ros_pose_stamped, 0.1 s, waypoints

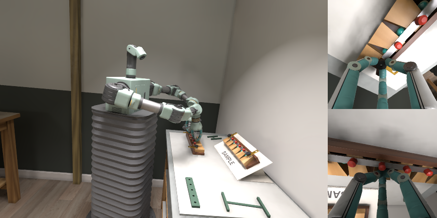R 460 258 61, 13 15 -98, -4 99 15, 0, tips 0 -5 145, 4 4 146, -5 3 146. L 378 407 69, 0 -1 -100, -3 -100 1, 18, tips 0 16 146, 17 -9 147, -14 -7 145. Base. Camera 613 -1028 547, -31 93 -21, 94 34 9
right_pose: {position: {x: 0.4600, y: 0.2578, z: 0.0609}, orientation: {x: -0.016, y: 0.995, z: 0.076, w: 0.069}}
right_gripper: {position: 0.0000}
right_thumb: {thumb_x: 0.0000, thumb_y: -0.0047, thumb_z: 0.1447}
right_index: {index_x: 0.0043, index_y: 0.0039, index_z: 0.1455}
right_middle: {middle_x: -0.0055, middle_y: 0.0034, middle_z: 0.1465}
left_pose: {position: {x: 0.3778, y: 0.4070, z: 0.0687}, orientation: {x: 1.000, y: -0.014, z: 0.002, w: 0.003}}
left_gripper: {position: 0.0177}
left_thumb: {thumb_x: 0.0000, thumb_y: 0.0157, thumb_z: 0.1460}
left_index: {index_x: 0.0171, index_y: -0.0091, index_z: 0.1466}
left_middle: {middle_x: -0.0138, middle_y: -0.0069, middle_z: 0.1452}
base: {forward: 0.0000, left: 0.0000, turn_left: 0.000}

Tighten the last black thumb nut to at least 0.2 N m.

right_pose: {position: {x: 0.4601, y: 0.2573, z: 0.0515}, orientation: {x: -0.020, y: 0.995, z: 0.071, w: 0.064}}
right_gripper: {position: 0.0422}
right_thumb: {thumb_x: 0.0000, thumb_y: 0.0210, thumb_z: 0.1261}
right_index: {index_x: -0.0284, index_y: -0.0170, index_z: 0.1137}
right_middle: {middle_x: 0.0288, middle_y: -0.0163, middle_z: 0.1132}
left_pose: {position: {x: 0.3791, y: 0.4070, z: 0.0686}, orientation: {x: 0.997, y: -0.083, z: 0.002, w: 0.003}}
left_gripper: {position: 0.0036}
left_thumb: {thumb_x: -0.0010, thumb_y: -0.0020, thumb_z: 0.1360}
left_index: {index_x: -0.0029, index_y: 0.0114, index_z: 0.1315}
left_middle: {middle_x: 0.0116, middle_y: -0.0031, middle_z: 0.1312}
base: {forward: 0.0001, left: 0.0002, turn_left: -0.001}
